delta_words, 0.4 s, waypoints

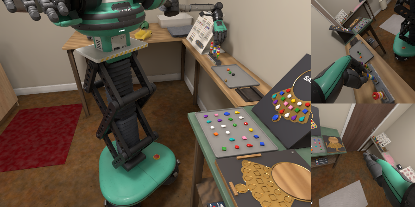R -226 71 418, 0 100 0, 70 0 -72, 30, tips 55 104 74, 27 143 97, 5 153 102, -18 145 97, -40 123 85. L 376 416 1328, 1 100 -1, -4 1 100, 3, tips 15 -37 124, 21 -59 127, 4 -51 124, -13 -49 122, -28 -51 109. Base. Camera 1334, -2 55 84, 100 4 0

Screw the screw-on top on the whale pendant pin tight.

R close 1t500500500i500500500m500500499r500500500l500500500 L right 1 away 2 cw 1 open 3t500502500i500499500m500497500r500497500l500498500 B500500500
